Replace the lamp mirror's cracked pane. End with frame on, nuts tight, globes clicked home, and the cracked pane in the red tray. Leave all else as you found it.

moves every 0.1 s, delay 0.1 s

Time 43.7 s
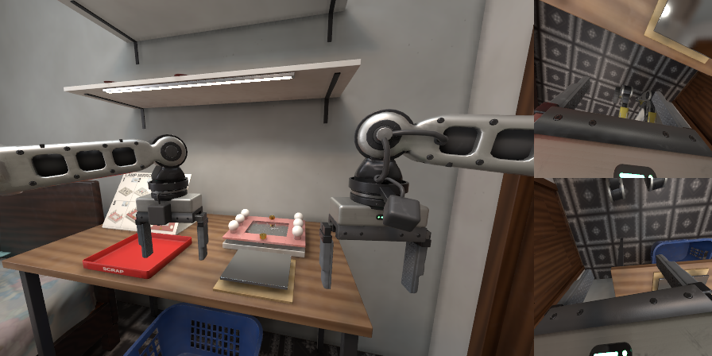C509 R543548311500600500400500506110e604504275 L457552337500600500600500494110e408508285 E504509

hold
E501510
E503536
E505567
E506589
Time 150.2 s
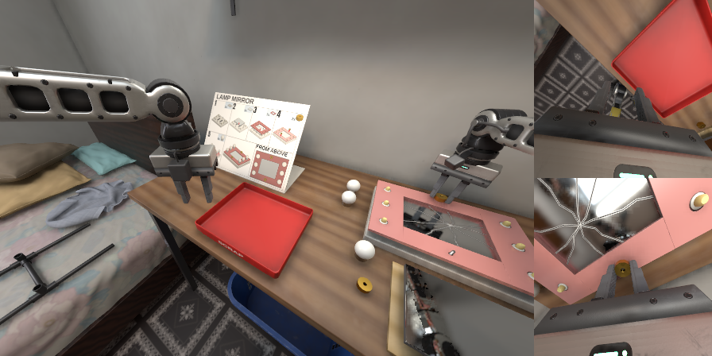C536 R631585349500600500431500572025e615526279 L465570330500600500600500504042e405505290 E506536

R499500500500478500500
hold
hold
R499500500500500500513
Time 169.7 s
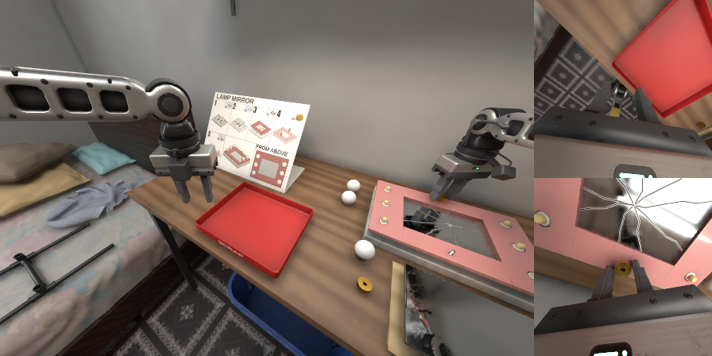C536 R631585350500600500400500494027e613521280 L465569330500600500600500504042e405505290 E506536

hold
R500500500500487500500
R500500500500465500500
R500500500500450500500
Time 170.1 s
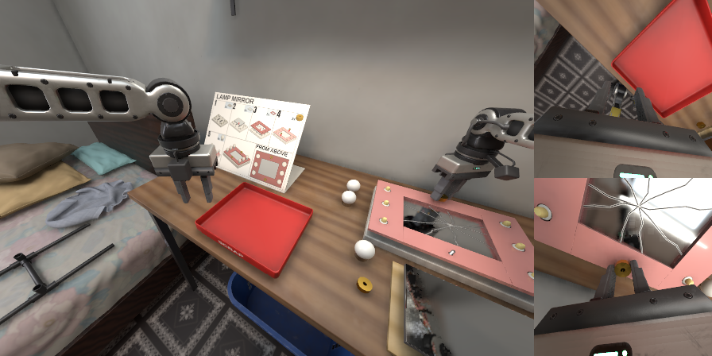C536 R631585350500600500402500480027e613521280 L465569330500600500600500504042e405505290 E506536

R500500500500445500500
R500500500500444500500
R500500500500444500500e500499499
R500500500500444500500
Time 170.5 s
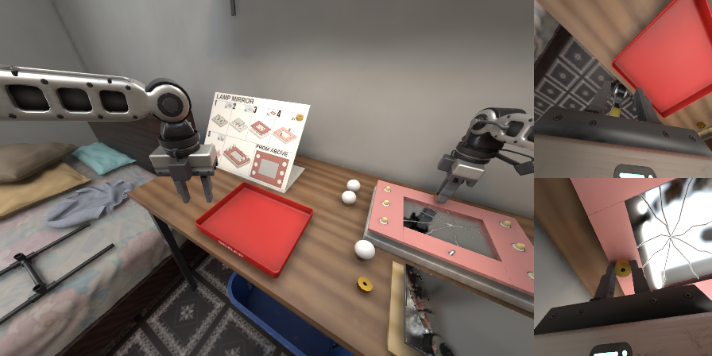C536 R631585350500600500447500415027e613523280 L465569330500600500600500504042e405505290 E506536

R500500500500444500500
R500500500500444500500
R500500500500444500500
R500500500500444500500
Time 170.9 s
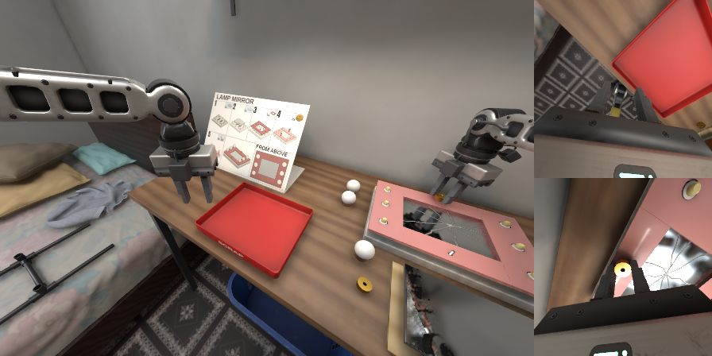C536 R631585349500600500526500404027e614523280 L465570330500600500600500504042e405505290 E506536

R500500501500443500500
R500500501500443500500
R500500501500444500500
R500500501500444500500
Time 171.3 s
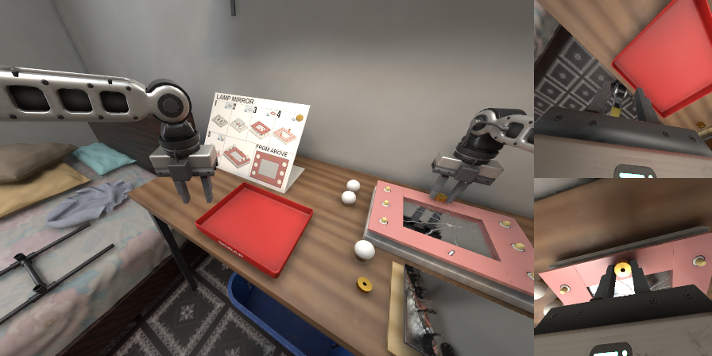C536 R631585349500600500589500455027e614524280 L465570330500600500600500504042e405505291 E506536

R500500501500444500500
R500500501500444501500e498499501
R500500501500443501500
R499500501500443500500
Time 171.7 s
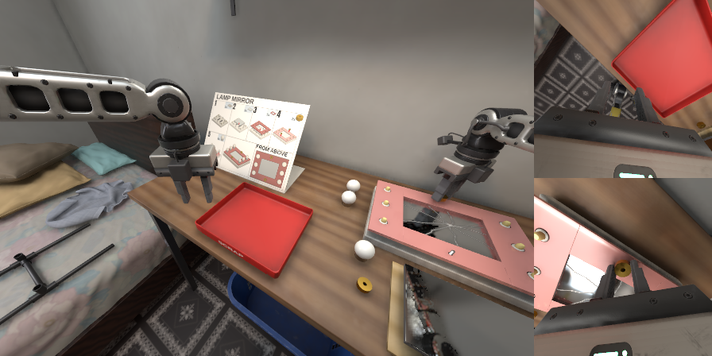C536 R631585349500600500594500535027e614524280 L465570330500600500600500504042e405505290 E506536

R499500501501444500500
R499500501500444501500
R499500501500444501500
R499500501500443500500
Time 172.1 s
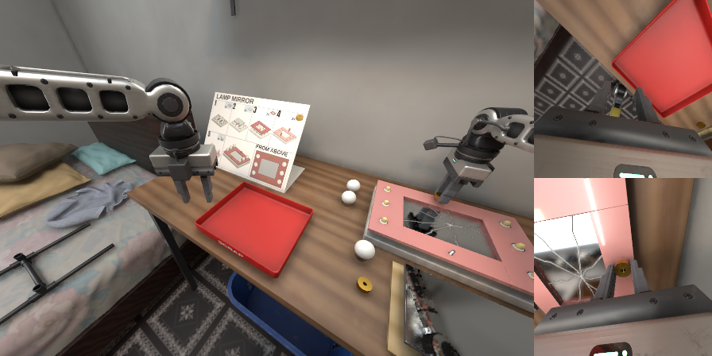C536 R631585349500600500537500593027e614525279 L465569330500600500600500504042e405505290 E506536

R499499500500443500500
R499499500500444500500
R499499500500444501500
R499499500500444501500
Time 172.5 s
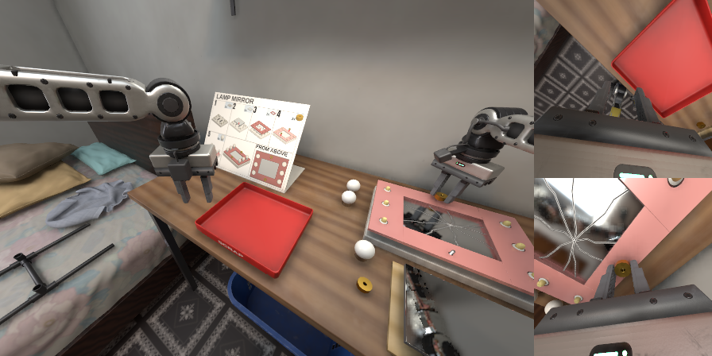C536 R631585349500600500456500590027e615526279 L465569330500600500600500504042e405505290 E506536

R499498500500444500500
R499499500500456500500
R500499500500478500500
R500500500
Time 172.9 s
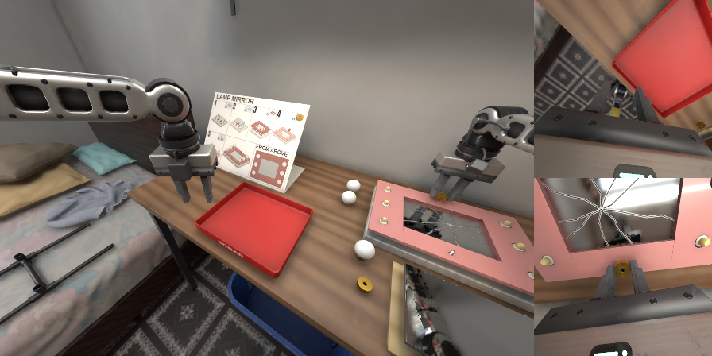C536 R631584349500600500409500541027e615526279 L465569330500600500600500504042e405505290 E506536

hold
hold
R500494500e499494500
R498489499
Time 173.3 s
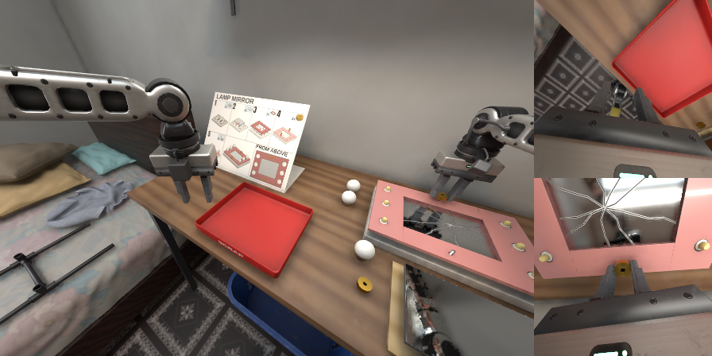C536 R631584349500600500408500540027e615526279 L465569330500600500600500504042e405505290 E506535

R489489498500501500500
R478493497500502500500
R464497496500504500500
R453499494500505500500
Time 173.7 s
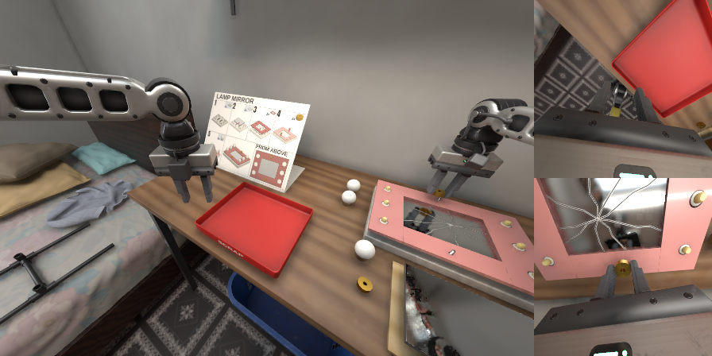C536 R624580349500600500409500541027e616523277 L465569330500600500600500504042e405505290 E506536

R449499493500505501500
R448499493499505501500
R447500493499506501500
R447500494500506500500e493493507
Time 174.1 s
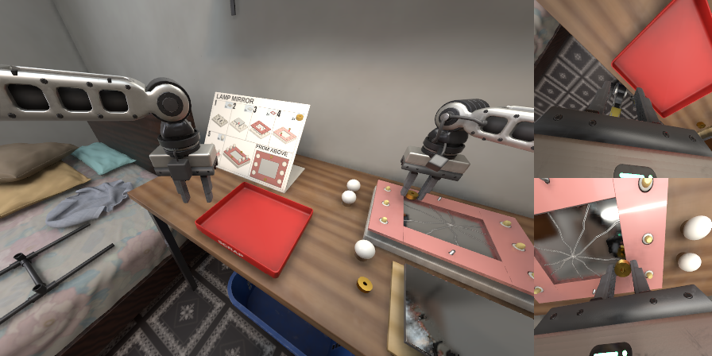C536 R602580346500600500413500548027e618521275 L465569330500600500600500504042e405505290 E506535

R447499494500505500500e490491509
R447500494500505501500
R448500493500505501500
R449500493500505501500
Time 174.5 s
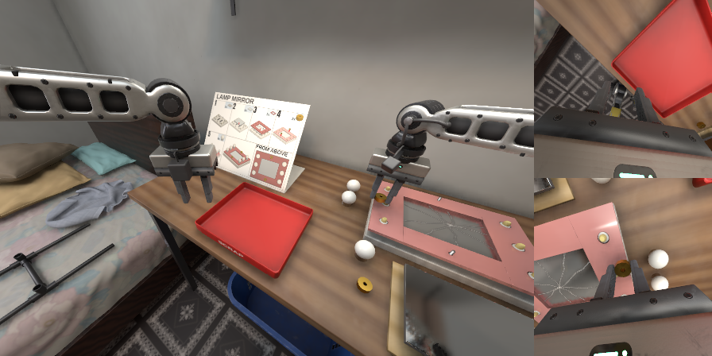C536 R580580343500600500417500555027e614518279 L465570330500600500600500504042e405505290 E506536

R454503494500505500500
R462509495500504500500
R477519497
R491529499500501501500
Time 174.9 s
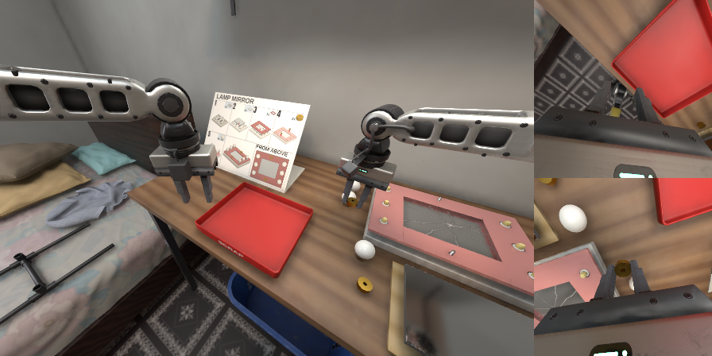C536 R561583340500600500420500560027e607518284 L465569330500600500600500504042e405505290 E506536

R498534500e497512505
R500532500
R500522500
R501512500
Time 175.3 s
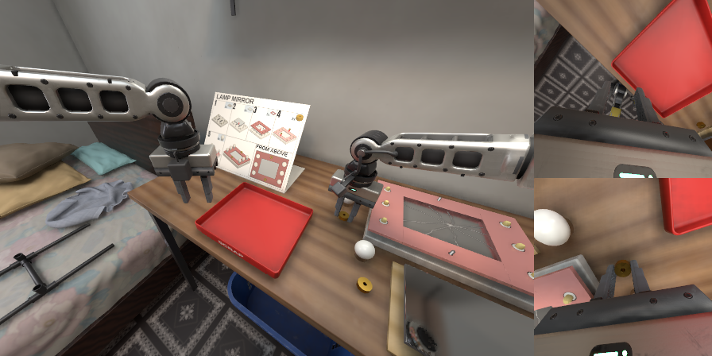C536 R560596340499600500421500561027e606523287 L465570330500600500600500504042e405505290 E506536

R500505500
hold
hold
R500500500500500500512 L500500500500500500540
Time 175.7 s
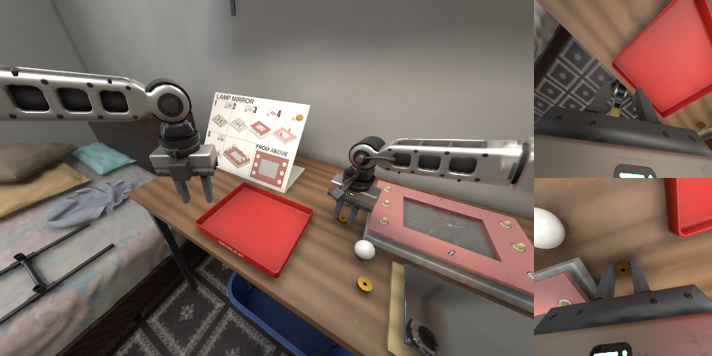C536 R560598340499600500421499561027e606525287 L465570330500600500600500504042e405505290 E506536

L500500500500500500540
L500500500500500500536
hold
R500498500
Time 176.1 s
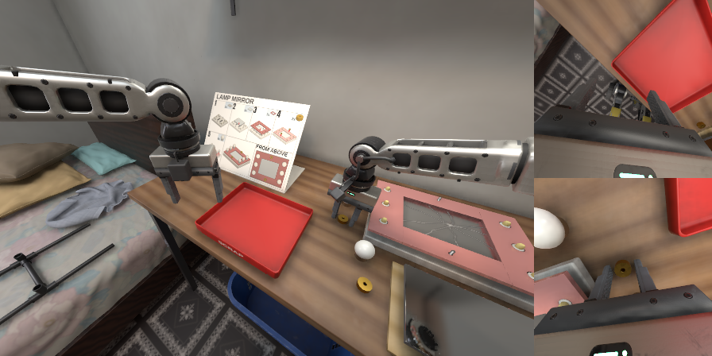C536 R560598340499600500421499561039e606525287 L465570330500600500600500504090e405505290 E506536

R500489500
R500478501
R500466501
R501459500
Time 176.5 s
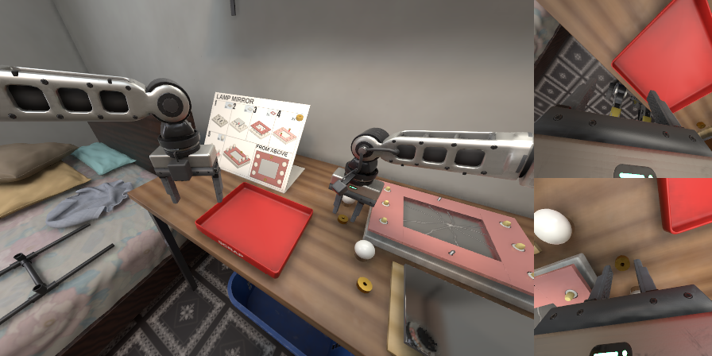C536 R560592340499600500421499561039e606523286 L465570330500600500600500504090e405505290 E506536

R500463499
R500474499
R500487500
hold
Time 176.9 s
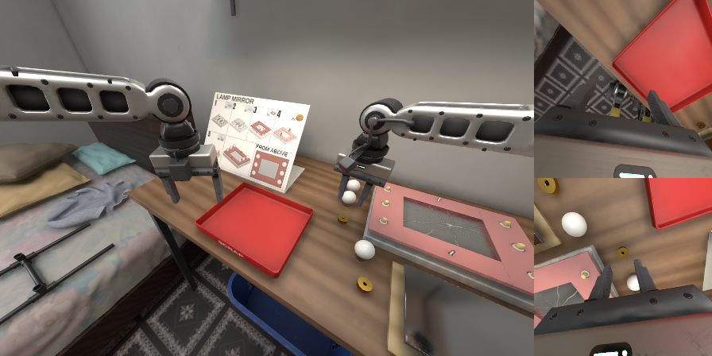C536 R560578340499600500421499561039e607517285 L465570330500600500600500504090e405505290 E506536

hold
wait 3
L500499500
hold
hold
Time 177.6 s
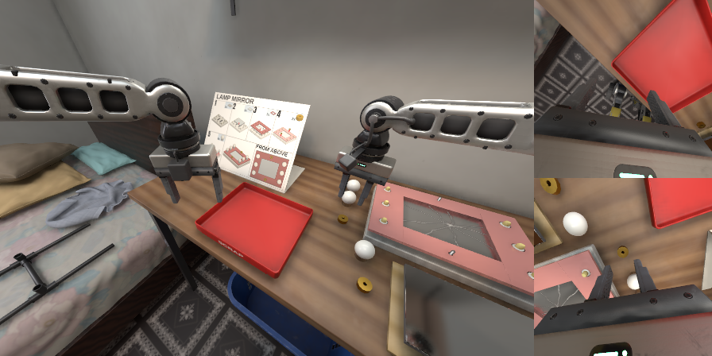C536 R560578340499600500421499561039e606516285 L465569330500600500600500504090e405505290 E506536

hold
B500500497
B500500487
B500500474
R501500500 L502500500 B500500461
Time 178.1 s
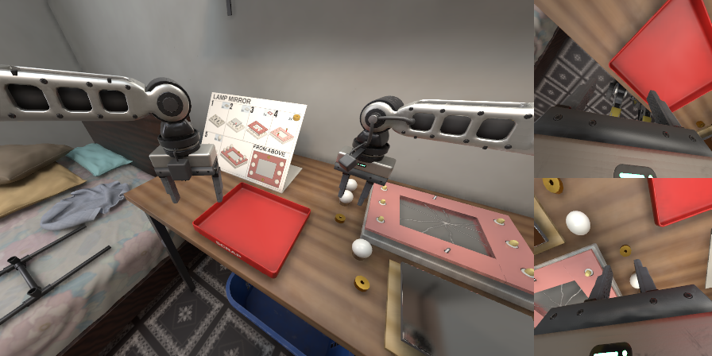C536 R560578340500600500421499561039e606516286 L465569330500600500600500504090e405505289 E506536

B500500449
R501500500 B500500439
B500500432
R501500499 L501500500 B500500427
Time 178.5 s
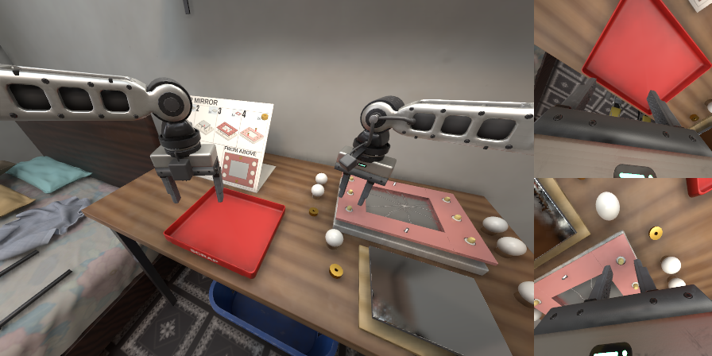C536 R561578340499600500421499561039e605516287 L466569330500600500600500504090e404505288 E506536

B500500424
B500500424
B500500427
B500500433
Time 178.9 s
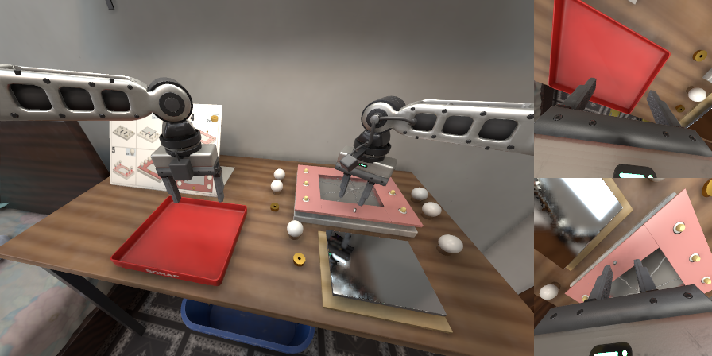C536 R561578340499600500421499561039e605516287 L466569330500600500600500504090e404505288 E506536

B500500441
L499500500 B500500451
R499500501 B500500463
B500500476
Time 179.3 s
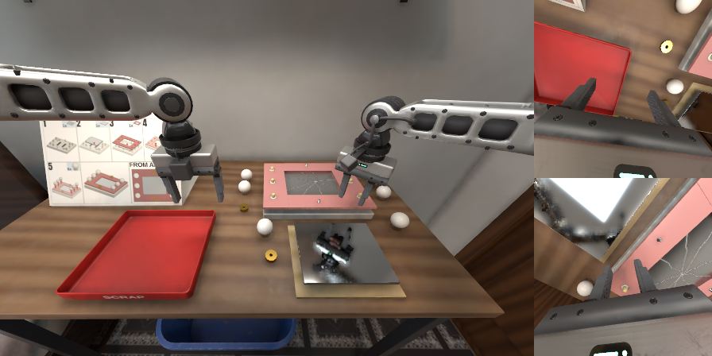C536 R561578340499600500421499561039e606516286 L466569330500600500600500504090e405505289 E506536

L499500500 B500500489
R499500500 L499500499
hold
hold
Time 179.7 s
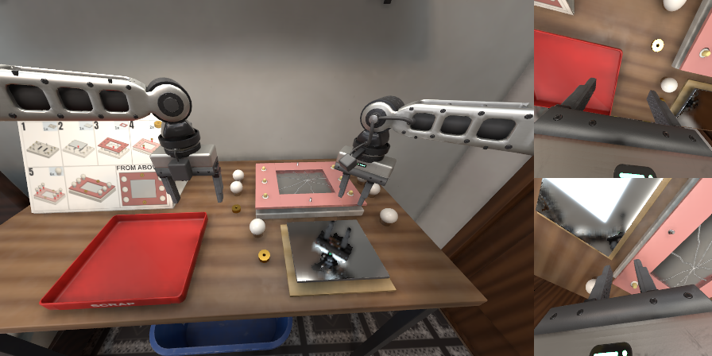C536 R560578340499600500421499561039e607516285 L465569329500600500600500504090e405505291 E506536

R500500500
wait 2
R501500504501507500540 L505501505501500500500
R502500508502517500540 L511502511502500500500
R503500514503528501540 L518504519504500500500
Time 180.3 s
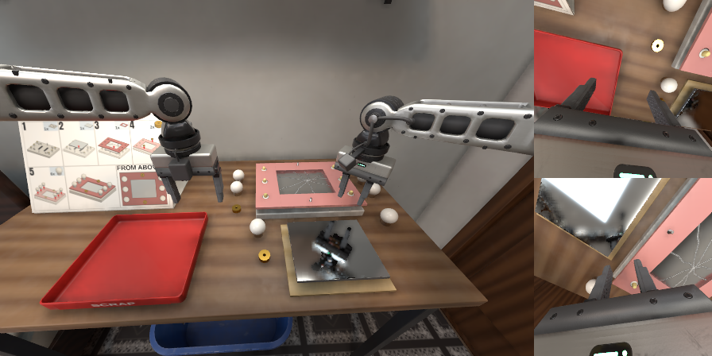C536 R560578341499600501423499564041e606516285 L466569330500600501600500504090e406505291 E506536

R503500519504537502518 L522505524505500500500
R504500521505542503500 L525505526505500500500
R504500521505543503500 L526506526506499501500
R504500521505543504500e494497504 L526506527506499500500e529499514
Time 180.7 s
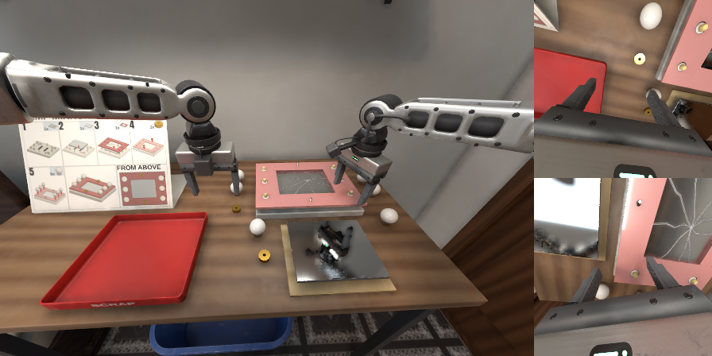C536 R562578348499600507464493593079e605516286 L475571339500600507600500504090e415505297 E506536

R504500521505543505500e493496504 L526505527506500500500
R504499521505542506500 L525505527506500500500
R504500521505542507500 L525505527506500500500
R504501521505543507500 L526505527506500500500
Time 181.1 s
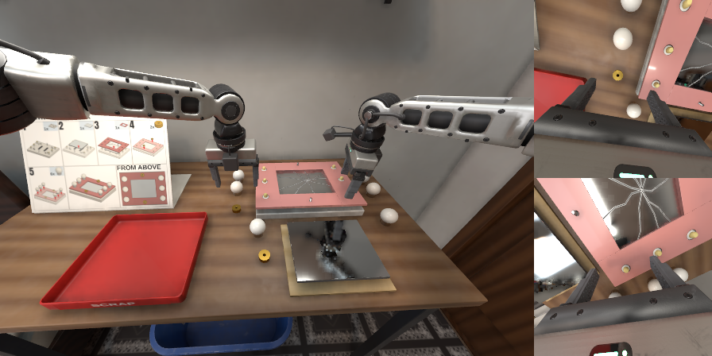C536 R563578357498599515527486595090e602515288 L486574351499599515600500505090e428506304 E506536

R503500522505542508500 L526505527506500500500
R504499521505542509500 L526505527506500500500
R504499521505542510500 L525505526506500500500
R504500520504540511500 L522504522505500500500
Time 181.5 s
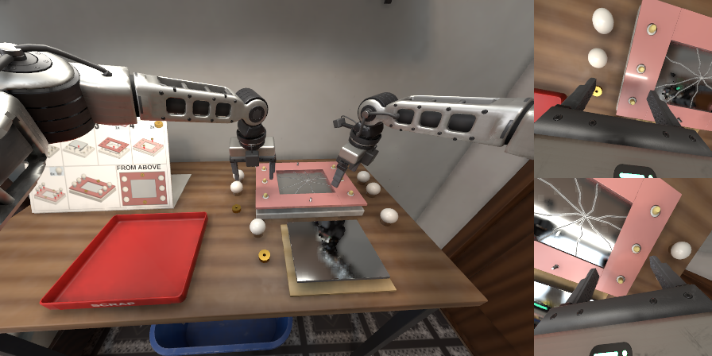C536 R565578366498597523579488560090e599517290 L497576363499597523600500505090e441509308 E506536

R503500519504537510500 L517503518505499500500
R502502514503527508500 L511504512
R501503508502516505500 L506505506
R501503503501507502500 L502504503
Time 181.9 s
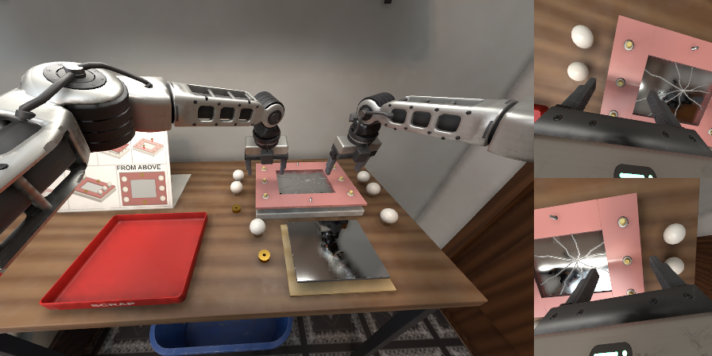C536 R566578374498596529599499511090e596518292 L505578371498596529600500506090e450513310 E506536

hold
hold
hold
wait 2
R500507500 L500507500501501500500e501499500
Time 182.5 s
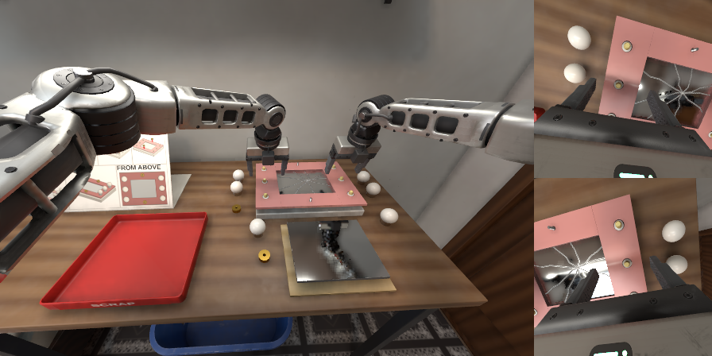C536 R567579375498596530600501505090e595519292 L505579371498596529600500506090e451514310 E506536

R500514500 L500514500
R500518500 L500518500
R499516500 L500517500
R499513500 L500513500
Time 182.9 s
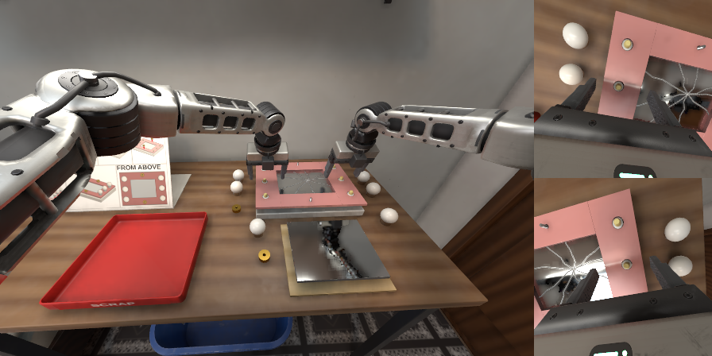C536 R567583375498596530600501505090e595521293 L505583371499595530600500505090e451515310 E506536

R500509500 L500508500
L500504500
L500502500
R500500500
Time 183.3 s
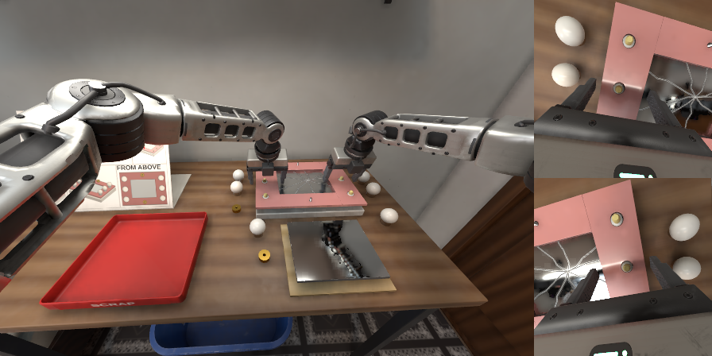C536 R566587375498596530600501505090e595523293 L505587372499595530600500505090e451517311 E506536

hold
R500500500500500500473 L500500500500500500473
hold
hold
hold
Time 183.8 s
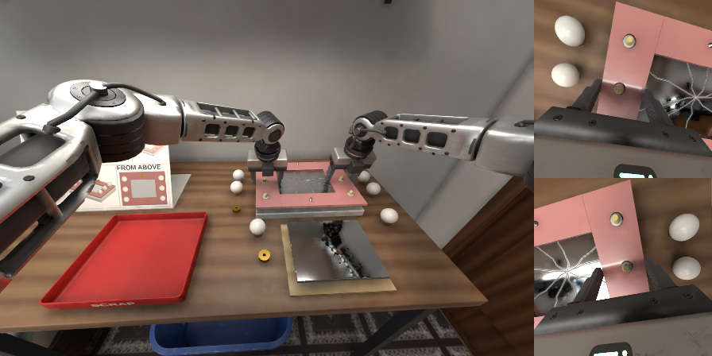C536 R567587375498595530600500505072e595523293 L505588372498595530600500505072e451518311 E506536

L500499500
R499496500e498493500 L500496500
R500492500e499492499 L500492500
R500487500 L500487500
R500486500 L500485500
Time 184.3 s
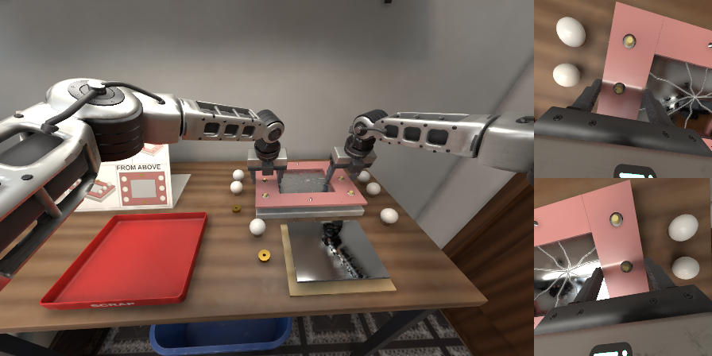C536 R567586375498596529600500505073e595521293 L505586371498595530600500505073e451517311 E506536

R500484500 L500484500
R500484500 L500484500
R500490500 L500490500
R500496500 L500496500
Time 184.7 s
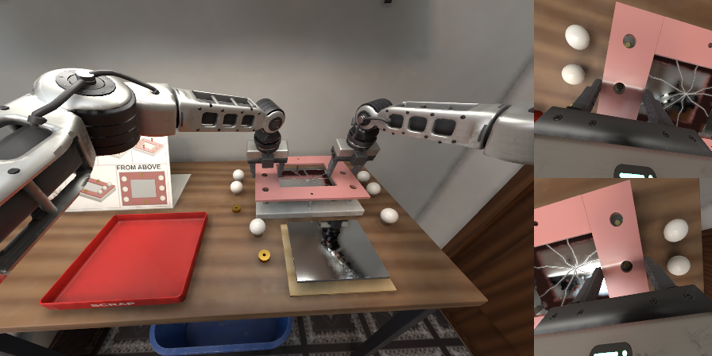C536 R566580375498596529600500505073e595518292 L505580371498595530600500505073e451514310 E506536

hold
hold
R499499490 L499499490
R498500478 L498499478e488488497
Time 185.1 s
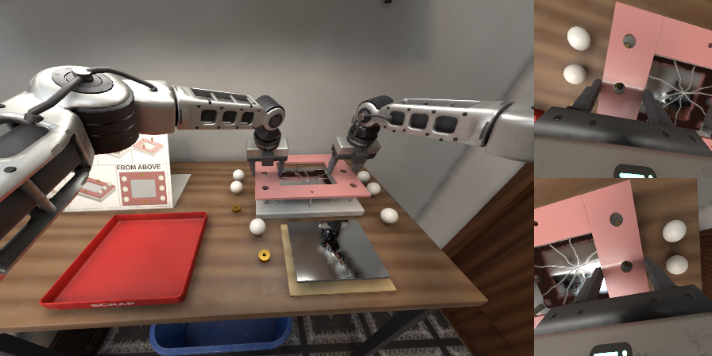C536 R566579374498596529600500505073e595518292 L505579371498595530600500505073e451514310 E506535

R497499465 L497499465e482483495
R496499457 L496499457e479482493
R495500452 L495499452499500499500e480483492
R495500451 L495499451
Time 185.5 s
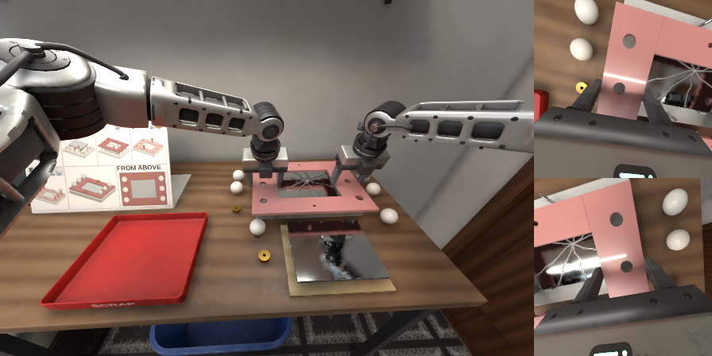C536 R565579359498595530600500505073e605514285 L503579356498595530600500505073e444508308 E506535

R495500452 L495499452
R496500455 L496499455
R497500465 L497499465
R498500476 L498499477e497492496
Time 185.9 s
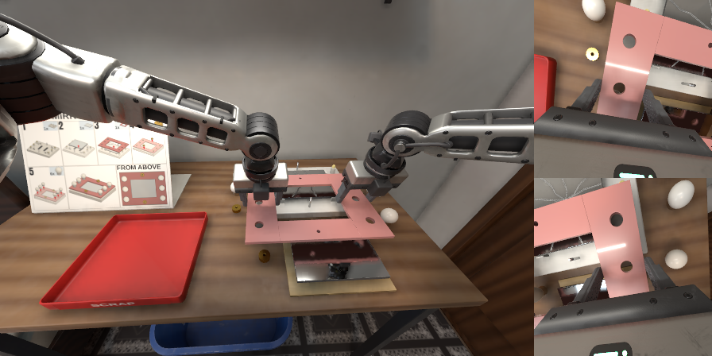C536 R563579339498595530600500506073e614511275 L501579336498595530600500505073e437502305 E506536

R499501488 L499499489
R500500496500500500500 L500500496
hold
L500499500
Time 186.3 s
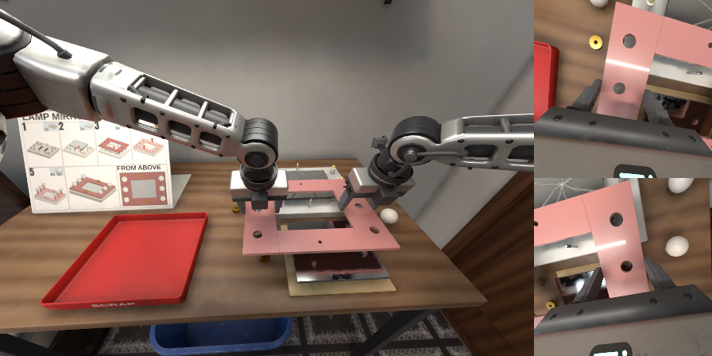C536 R563580335498596530600500505073e617511272 L501580332498596530600500505073e436500303 E506536

hold
B500500504
B500500511
R500500500 B500500519
B500500526
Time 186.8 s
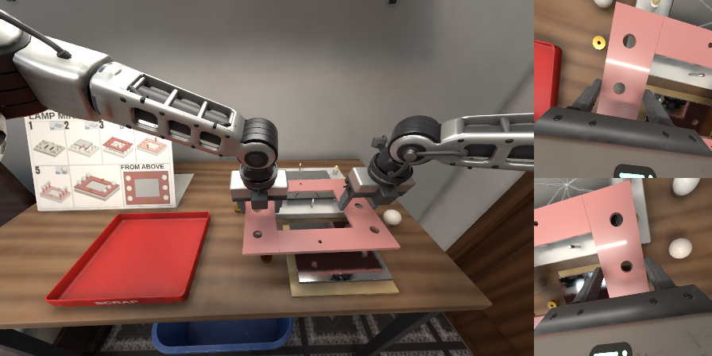C536 R563580335498596530600500505073e617511272 L501580332498596530600500505073e437500304 E506536

R500500500 L499499500 B500500534
L499499500500499499500 B500500541
B500500548
R500500500 B500500554
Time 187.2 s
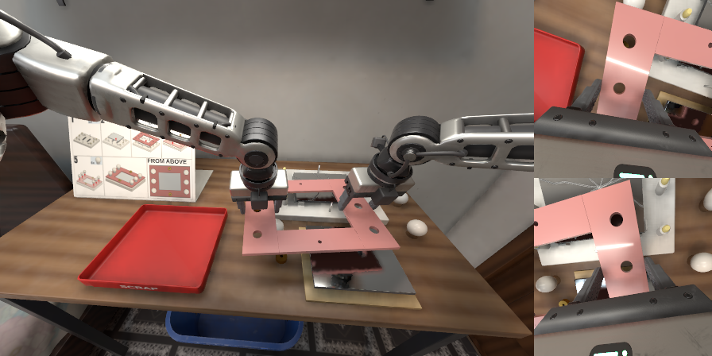C536 R563580335498596530600500505073e618511271 L501580332498595530600500505073e437500305 E506536

B500500560
R500499500 B500500565
R500499500 B500500570
B500500574
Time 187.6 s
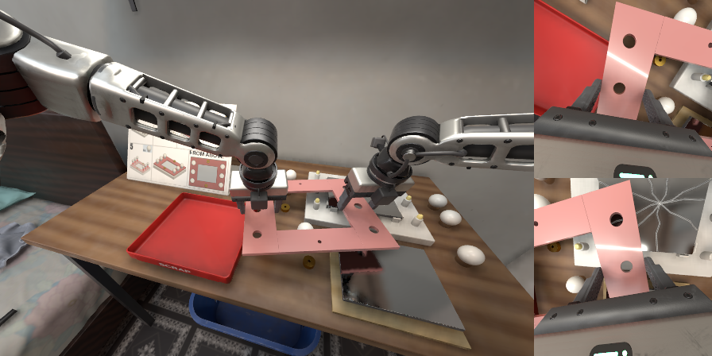C536 R562580335498596530600500506073e618511270 L501580332498596530600500505073e438500305 E506536

L499499500 B500500578
R500500500 B500500580
B500500582
B500500584
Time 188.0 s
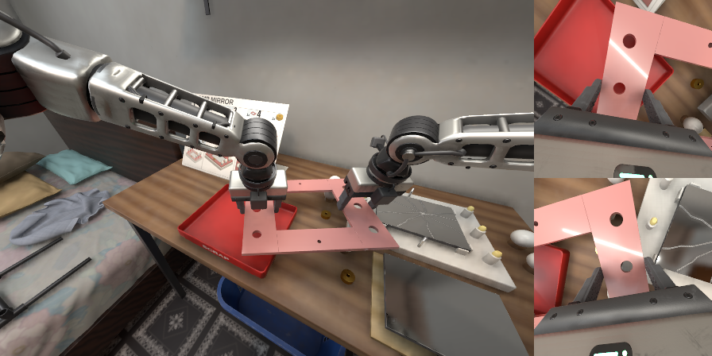C536 R562580335498596530600500506073e618511269 L501580332498596530600500505073e438500305 E506536

B500500585
B500500584
B500500583
B500500582
